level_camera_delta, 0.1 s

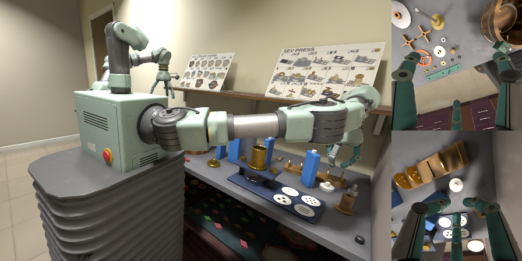R 536 282 607, 3 99 13, 2 13 -99, 28, tips 0 -22 147, 19 11 146, -19 11 146. L -199 118 1158, 0 100 0, 80 0 -60, 142, tips 0 82 147, 71 -41 147, -71 -41 147. Base. Camera 1213, 1 28 96, 100 -4 0

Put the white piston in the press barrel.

R512534510504485503501t500500500i500500500m500500500 L500500500 B500500500
